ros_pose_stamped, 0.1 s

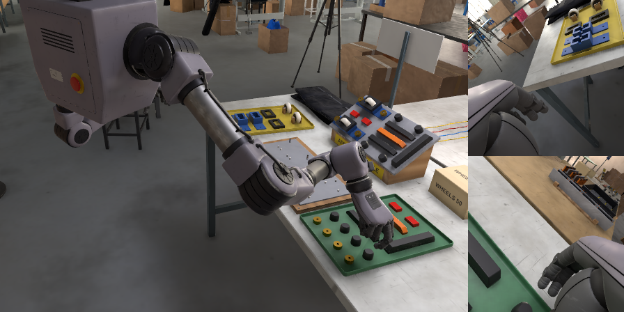R 306 -658 74, 0 1 -100, -28 -96 -1, 35, tips 15 22 125, 23 72 125, 5 72 125, -11 40 67, -27 37 60. L 440 300 131, 0 0 -100, -100 0 0, 96, tips 15 12 123, 26 -105 124, 5 -106 125, -16 -106 122, -40 -102 103. Base. Camera -546 -845 773, 69 52 -50, 61 -79 2
right_pose: {position: {x: 0.3063, y: -0.6583, z: 0.0737}, orientation: {x: -0.990, y: 0.143, z: 0.000, w: 0.004}}
right_gripper: {position: 0.0350}
right_thumb: {thumb_x: 0.0151, thumb_y: 0.0219, thumb_z: 0.1246}
right_index: {index_x: 0.0227, index_y: 0.0718, index_z: 0.1252}
right_middle: {middle_x: 0.0050, middle_y: 0.0719, middle_z: 0.1252}
right_ring: {ring_x: -0.0113, ring_y: 0.0400, ring_z: 0.0666}
right_little: {little_x: -0.0270, little_y: 0.0372, little_z: 0.0597}
left_pose: {position: {x: 0.4403, y: 0.3001, z: 0.1313}, orientation: {x: -0.706, y: 0.708, z: 0.000, w: 0.001}}
left_gripper: {position: 0.0960}
left_thumb: {thumb_x: 0.0150, thumb_y: 0.0120, thumb_z: 0.1231}
left_index: {index_x: 0.0259, index_y: -0.1055, index_z: 0.1244}
left_middle: {middle_x: 0.0050, middle_y: -0.1062, middle_z: 0.1253}
left_ring: {ring_x: -0.0161, ring_y: -0.1063, ring_z: 0.1217}
left_little: {little_x: -0.0397, little_y: -0.1020, little_z: 0.1032}
base: {forward: 0.0000, left: 0.0000, turn_left: 0.000}

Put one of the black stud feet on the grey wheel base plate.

right_pose: {position: {x: 0.3057, y: -0.6576, z: 0.0657}, orientation: {x: -0.990, y: 0.143, z: 0.000, w: 0.000}}
right_gripper: {position: 0.0351}
right_thumb: {thumb_x: 0.0152, thumb_y: 0.0217, thumb_z: 0.1246}
right_index: {index_x: 0.0228, index_y: 0.0719, index_z: 0.1257}
right_middle: {middle_x: 0.0050, middle_y: 0.0717, middle_z: 0.1253}
right_ring: {ring_x: -0.0111, ring_y: 0.0397, ring_z: 0.0657}
right_little: {little_x: -0.0271, little_y: 0.0371, little_z: 0.0597}
left_pose: {position: {x: 0.4402, y: 0.3003, z: 0.1313}, orientation: {x: -0.706, y: 0.708, z: 0.000, w: 0.000}}
left_thumb: {thumb_x: 0.0150, thumb_y: 0.0119, thumb_z: 0.1231}
left_index: {index_x: 0.0259, index_y: -0.1054, index_z: 0.1244}
base: {forward: 0.0000, left: 0.0002, turn_left: 0.000}
